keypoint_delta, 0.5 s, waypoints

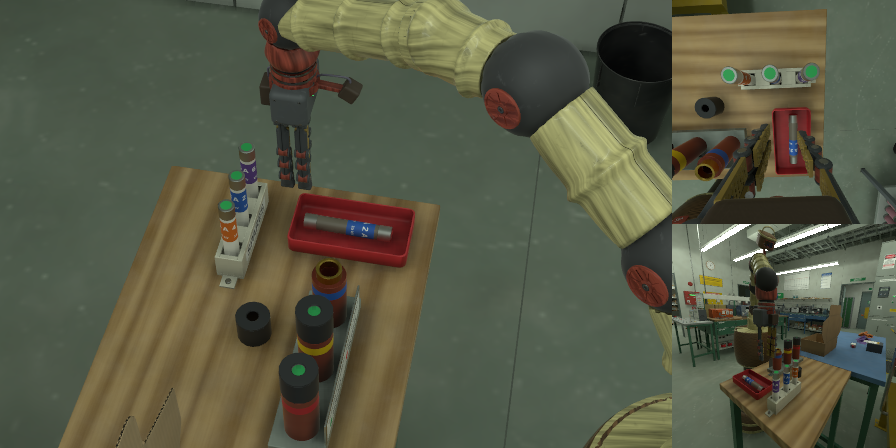R -65 1223 1125, 1 100 -1, 20 1 98, 41. Base. Camera 1399, -1 77 64, 100 1 0

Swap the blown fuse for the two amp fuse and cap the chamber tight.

R405489504500501505498500496 B500500500
